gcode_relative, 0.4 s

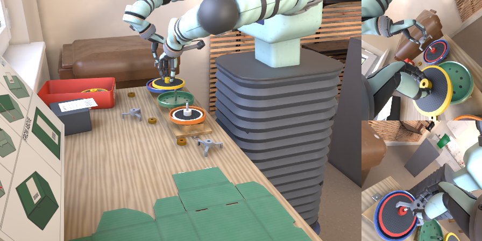R 346 -219 143, 0 0 -100, -100 4 0, 18, tips 12 23 104, 21 54 105, 5 53 105. L 373 -29 133, 0 0 -100, -31 95 0, 18, tips 13 -24 104, 20 -55 106, 5 -54 105. Base. Camera 671 1127 529, -25 -87 -42, -96 29 -2

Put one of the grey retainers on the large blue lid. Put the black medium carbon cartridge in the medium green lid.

T1 G91 G1 X-4.3 Y-2.4 Z-26.9 A-0.1 B0.1 C1.1 S3.2
T1 M100 (thumb) 0.4 -6.5 3.0
T1 M100 (index) 0.2 1.4 0.8
T1 M100 (middle) -0.3 2.3 1.4
T2 G91 G1 X-28.2 Y-24.8 Z-8.0 A-0.2 B0.2 C0.1 S2.8
